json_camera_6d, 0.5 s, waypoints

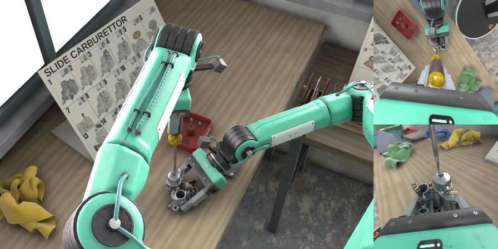R -23 180 1207, -76 64 8, -49 -66 57, 75. L -33 -6 1013, -9 66 74, 17 75 -65, 31. Base. Camera 1053, -1 -65 -76
{"right": {"position": [-0.023, 0.180, 1.207], "rotation": [-0.416, -0.397, -0.818, -0.493, -0.658, 0.570], "gripper": 0.075}, "left": {"position": [-0.033, -0.006, 1.013], "rotation": [0.982, -0.069, 0.177, 0.169, 0.745, -0.645], "gripper": 0.031}, "base": [0.000, 0.000, 0.000]}

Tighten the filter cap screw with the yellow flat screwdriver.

{"right": {"position": [-0.023, 0.180, 1.207], "rotation": [-0.413, -0.389, -0.823, -0.493, -0.665, 0.561], "gripper": 0.065}, "left": {"position": [-0.032, -0.005, 1.014], "rotation": [0.342, -0.652, 0.676, 0.939, 0.254, -0.230], "gripper": 0.000}, "base": [0.000, 0.000, 0.000]}
